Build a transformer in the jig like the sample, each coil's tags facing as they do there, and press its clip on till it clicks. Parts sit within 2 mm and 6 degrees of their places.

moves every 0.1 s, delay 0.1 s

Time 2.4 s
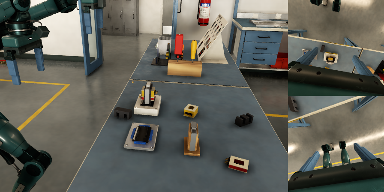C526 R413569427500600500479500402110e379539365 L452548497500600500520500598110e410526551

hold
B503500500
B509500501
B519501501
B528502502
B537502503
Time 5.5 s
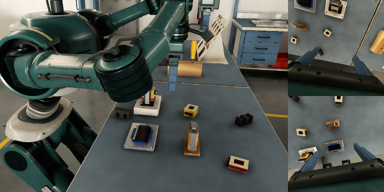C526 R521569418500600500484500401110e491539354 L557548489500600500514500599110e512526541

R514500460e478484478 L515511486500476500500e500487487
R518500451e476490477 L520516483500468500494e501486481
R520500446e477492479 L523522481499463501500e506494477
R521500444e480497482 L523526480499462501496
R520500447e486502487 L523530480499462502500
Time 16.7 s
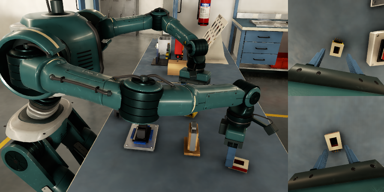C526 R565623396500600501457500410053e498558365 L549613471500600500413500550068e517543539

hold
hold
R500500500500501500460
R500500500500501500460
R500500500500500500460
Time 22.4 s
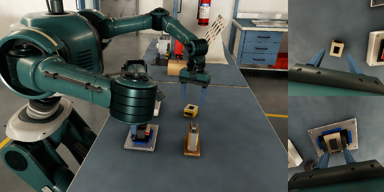C526 R493619432500600500483500401045e494554357 L549613471500600500413500550068e517543539

hold
hold
hold
R500488500 L499512500500499500497
R500476498 L498524500
R503472490 L498527500500499500487
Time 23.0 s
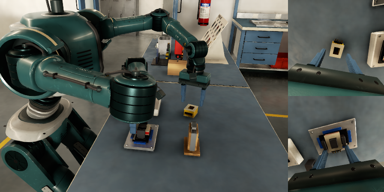C526 R493616432499600500483500401055e494553357 L548616471500600500413500549065e517544538

R506472480 L500523500500500500460e502508496
R509473466 L500514500500500500460
R513474455500500499500 L500504500500500500460
R515476448 L500501500500500500490
R515479446 L500501500500500500490
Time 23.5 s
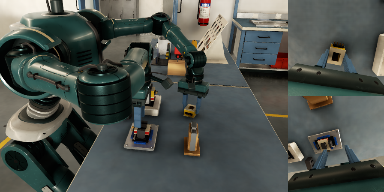C526 R498601415500600500483500401055e483545344 L548624471500600500413500549042e518547537

R515481446e457495469 L500501500500500500490
R515482446e460496476
R514485448e464499481
R513488453
R510492465
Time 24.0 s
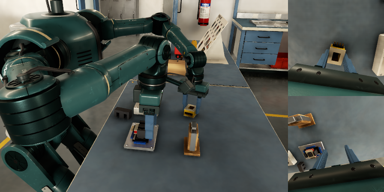C526 R505591386500600501483501401055e460543328 L548624471500600500413500549042e518548537

R507495478
R504498489
hold
hold
hold
hold
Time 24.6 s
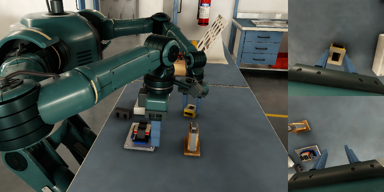C526 R508589377500600500483500401055e454544325 L548624471500600500413500549042e518548537

L495491496500494499500
L488482491500487499500
L480478483500477500500
L472480476500469500500
L468482473500465500500
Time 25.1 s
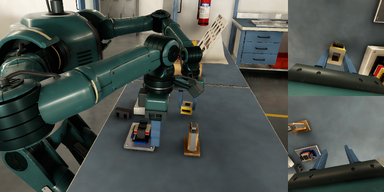C526 R508589377500600500483500401055e455544325 L543618467500600500405500531042e518545536

L466485472499463500500e503486483
L466487473499462500500
L466488473500462500500
L466489472500462501500
L466490472500462501500
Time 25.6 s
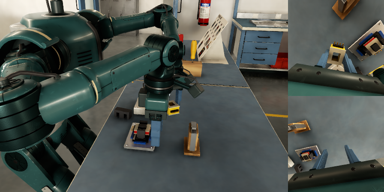C526 R508589377500600500483500401055e455544325 L523610451501600501410501457042e520538526

L466491472500461500500
L466492472500462500500e499486467
L467494473499462500500
L469497474499464500500
L474502479499471501500
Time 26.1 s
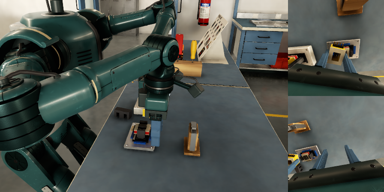C526 R508589377500600500483500401055e455544325 L505606436500600501460501408042e520532509

L482506484500479501500
L491509492500488501500
L497509498
L500506500
L500503500
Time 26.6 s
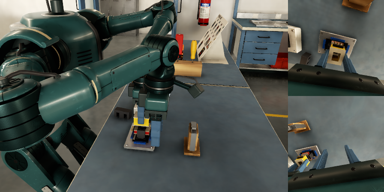C526 R508589377500600500483500401055e455544325 L498610430499600500486500401042e519532499

hold
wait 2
L500500500
L501502501
L501504501
L500504500
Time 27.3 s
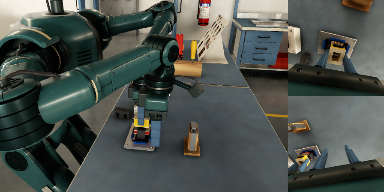C526 R508589377500600500483500401055e455544325 L498611430499600500485500401042e519533499

L500504500
L500504500
L500504500
L500505500
L500504500
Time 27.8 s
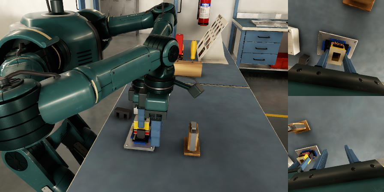C526 R508589377500600500483500401055e455544325 L498613430499600500485500401042e520534499

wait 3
L500500500
L500501500
hold
hold
L500502500500500500514
L500502500500500500513
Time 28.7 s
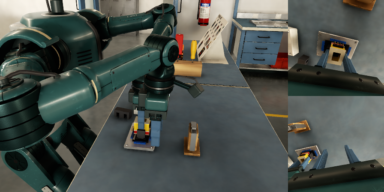C526 R508589377500600500483500401055e455544325 L498614430499600500485500401042e520535499

hold
hold
hold
hold
R496501511500495499509 L500487500
R492503525500489499518 L501475501
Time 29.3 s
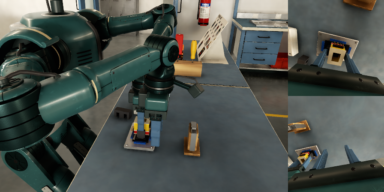C526 R508589377500600500483500401055e455544325 L498615430499600500485500401055e520535499

R487505540500482500500 L508471509
R483506551500477501517 L518474518
R482508557500475500500e539494522 L530476529
R481509559500474500509e543494527 L538478537
R480509559500473500500e546496535 L542481542500500499500
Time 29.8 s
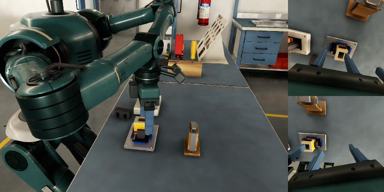C526 R501592400500600500518500402082e468542332 L506601438499600500485500401055e519529510

R480510559501473500500e546498542 L543484543
R481511559501473500500 L544486543
R481512559501473501500 L544487542
R481513559501474501500 L541490541
R481514558501474500500 L537491537
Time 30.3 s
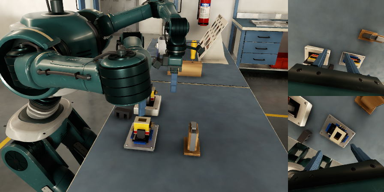C526 R490598432500600500564499423091e493542357 L529592461499600500485500401055e515528535

R481516557501474500500 L528494527
R483518554501476500500 L518496517
R487519543501481500500e509508550 L509499508
R491519529500487499500
R496515514500493499500
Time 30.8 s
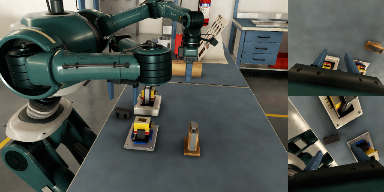C526 R481607461500600500591500458091e505547390 L543589474499600500485500401055e512530543

R500510504501498500500
R501506500
R501504500
hold
R500500500
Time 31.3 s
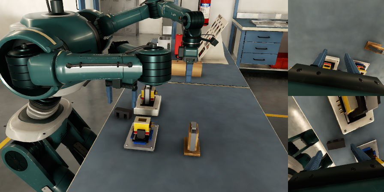C526 R480613465500600500593500464091e505549395 L543589474500600500485500401055e512530543

hold
hold
R501511501500501500497
R502522502500501500485
R502525502
R501521501
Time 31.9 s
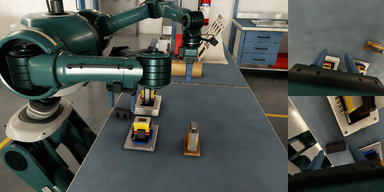C526 R480619465500600500593500463076e505552395 L543589473500600500485500401055e512530543

R500512500
hold
hold
R499500500500500500460
R499500500500500500460
R500500500500500500460
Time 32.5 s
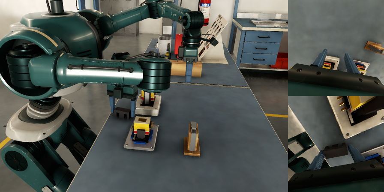C526 R480623465501600500593499463074e505555396 L543589473500600500485500401055e512530543

R500500500500500500460
R500500500500500500490
R500500500500500500490
R500500500500500500490
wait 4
R502485497500503500500
R505470493500508500500
R510462482500520500500
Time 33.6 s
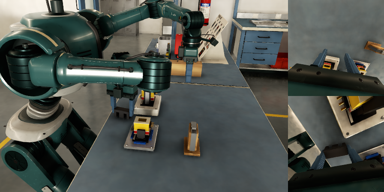C526 R480621465501600500592500462065e505554395 L543589474500600500485500401055e512530543

R516462472499531500500
R519468467499537500500
R519476466500538500500
R519482465500539500500
R519487465499539500500
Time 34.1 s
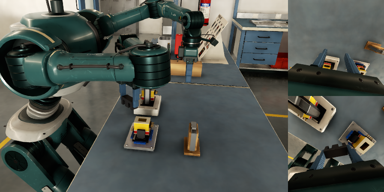C526 R489603451501600500558500418065e502544377 L543589474500600500485500401055e512530543

R519491466499538500500
R518495468500536500500
R515502474500529500500
R511508481499521500500
R505510490499511500500e495500491
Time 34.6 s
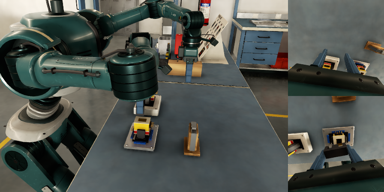C526 R498599433501600500494500400065e494542358 L543589473500600500485500401055e512530543

R501509497e499501498 Le499496500
R500505500500500499500
R500503500
L500500500
hold
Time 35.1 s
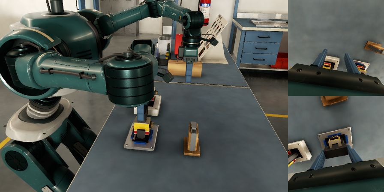C526 R499603430501600499484499401065e493543356 L543589474500600500485500401055e512529543

hold
R500501501
R500503501
R499504501
R499504500
R500505500
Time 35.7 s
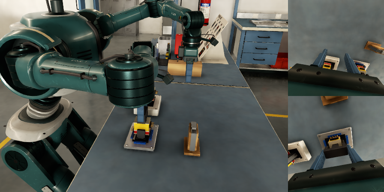C526 R499605431501600499484499401065e493544356 L543589474500600500485500401055e512529543

R500505500
R500505500
R500504500
R500504500
R500504500
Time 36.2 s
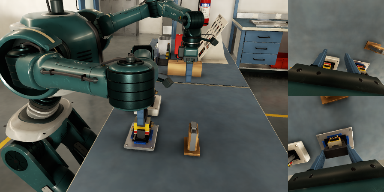C526 R499608431501600499484499401065e493546356 L543589474500600500485500401055e512529543

R500504500
R500504500
R500505500
R500505500
R500504500
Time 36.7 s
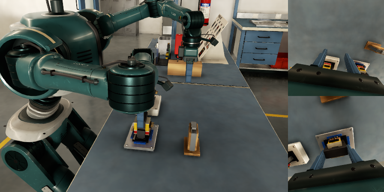C526 R499610431501600499484499401065e493547357 L543589474500600500485500401055e512529543

hold
hold
R500499500
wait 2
R500500500
R500500500500500500514
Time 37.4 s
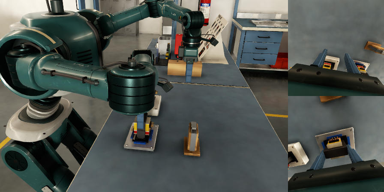C526 R499611431501600499484499401065e493548357 L543589474500600500485500401055e512529543

R500500500500500500512
hold
hold
hold
hold
R500488500
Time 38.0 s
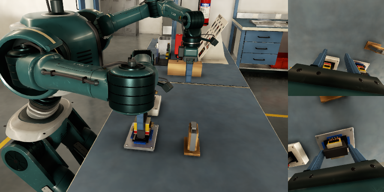C526 R499611431501600499484499401077e493548357 L543589474500600500485500401055e512529543

R502476499500500500495
R515472495
R530474489500500501493
R545478483
R556482480500500501496
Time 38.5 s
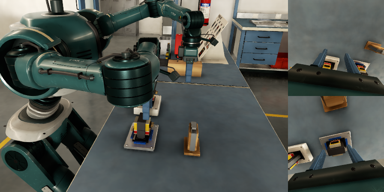C526 R506600428501600499484500401067e492543355 L543589474500600500485500401055e512529543

R560488479
R559494479500500500495
R548503483
R533510488e505503507
R517512494
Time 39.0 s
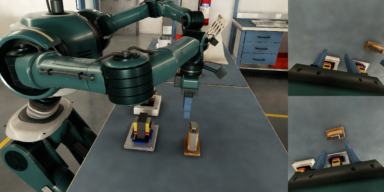C526 R533594418499600500484500401058e493543356 L543589474500600500485500401055e512529543

R506510498
R501507500
R500504500
hold
hold
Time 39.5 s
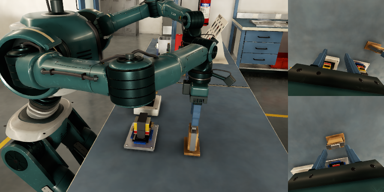C526 R540599416500600500484500401058e493544357 L543589474500600500485500401055e512529543

hold
R500508501500500500496
R501515501500500500484
R501517501
R501513500
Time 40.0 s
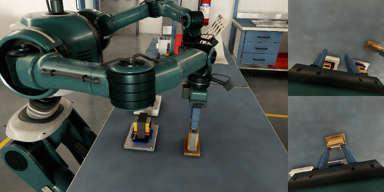C526 R540603416500600500484500401042e494546357 L543589474500600500485500401055e512529543

R500508500
hold
hold
R500500500500500500460
R500500500500500500460
R500500500500500500460
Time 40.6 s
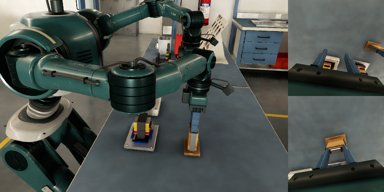C526 R540606416500600500484500401040e494548357 L543589474500600500485500401055e512529543

hold
hold
hold
R500491500
R500480500
R501467500
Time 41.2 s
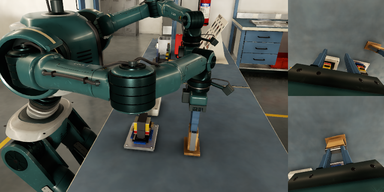C526 R540605416500600500484500401031e494547357 L543589474500600500485500401055e512529543

R500460500
R495462502
R488469504
R474476508
R460482514e492487492
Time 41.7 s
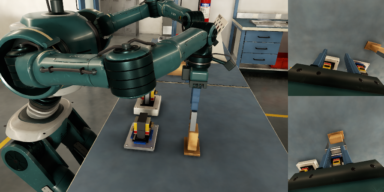C526 R538586417500600500484500401031e493539357 L543589474500600500485500401055e512529543

R451488517e493488494
R447493518e495491496
R446498519e497493498
R449501518e500494503
R460508514e502499503
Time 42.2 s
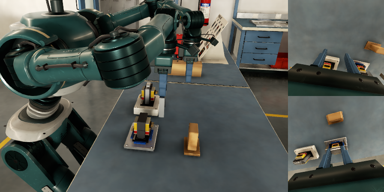C526 R512581426501600500484500401031e490533355 L543589474500600500485500401055e512529543

R473512509e502501502
R486513505
R496510502
R500507501
hold
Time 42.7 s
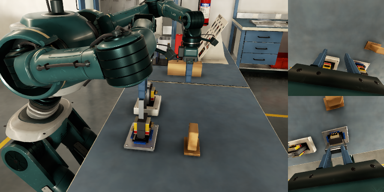C526 R499586430500600500484500401031e491533356 L543589474500600500485500401055e512529543

R500501500
hold
hold
R500501500
R500502500
R499503501
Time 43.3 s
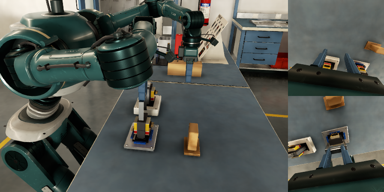C526 R499587431500600500484500401031e491534356 L543589474500600500485500401055e512529543

R499503501
R499504500
R500505500
R500505500
R500505500
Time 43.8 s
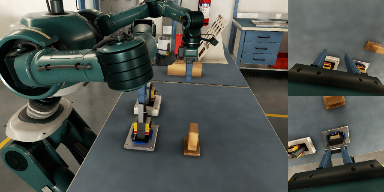C526 R499589431500600500484500401031e491535356 L543589474500600500485500401055e512529543

R500504500
hold
hold
hold
R499506500
R499513500
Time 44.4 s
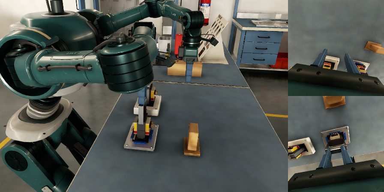C526 R499591431500600500484500401031e491536356 L543589474500600500485500401055e512529543

R500518501501500500500
R500519501
R500518500
R499515501
R500510501
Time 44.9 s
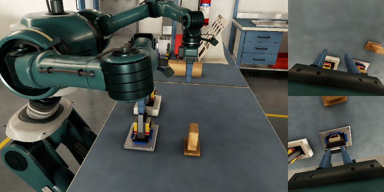C526 R499600431500600500484500401031e492541356 L543589473500600500485500401055e512529543

R500504501
R500501501
hold
hold
R500501500
R501502500
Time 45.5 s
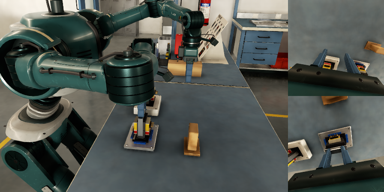C526 R499602431500600500484500401031e493543356 L543589474500600500485500401055e512529543

R501503500
R501504501
R500505501
R500505501
R500505501
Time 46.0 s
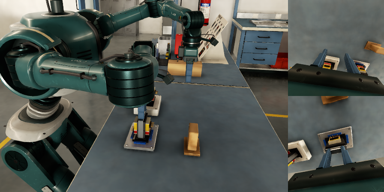C526 R499605431500600500484500401031e493544356 L543589474500600500485500401055e512529543

R500505501
R500505501
hold
hold
R500501501
R500499501
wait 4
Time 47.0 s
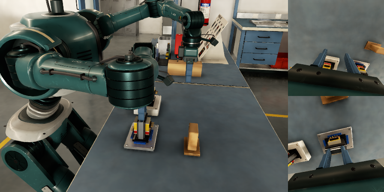C526 R499606431500600500484500401031e493544356 L543589473500600500485500401055e512529543

R500499501501500500515
R500499501501500500513
hold
hold
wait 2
R500488500
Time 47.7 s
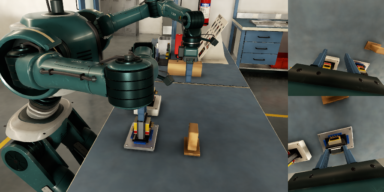C526 R499605431500600501484501401044e493544356 L543589474500600500485500401055e512529543

R500476500500500500526
R500466500e497480501
R500463500e496477501
R501468500
R501476500
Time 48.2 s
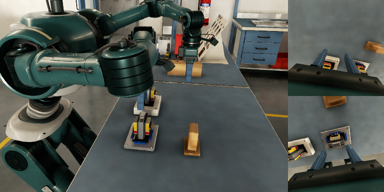C526 R499592431500600501484501401067e491537356 L543589474500600500485500401055e512529543

R500487500
hold
R500500500
hold
hold
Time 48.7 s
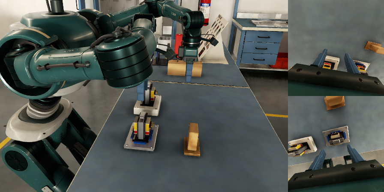C526 R499585431500600501484501401070e491534356 L543589474500600500485500401055e512529543

hold
hold
hold
hold
hold
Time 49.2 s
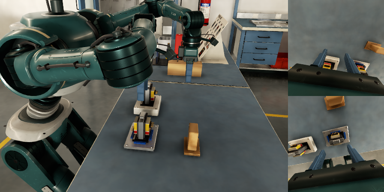C526 R499585431500600501484501401070e491534356 L543589474500600500485500401055e512529543

done
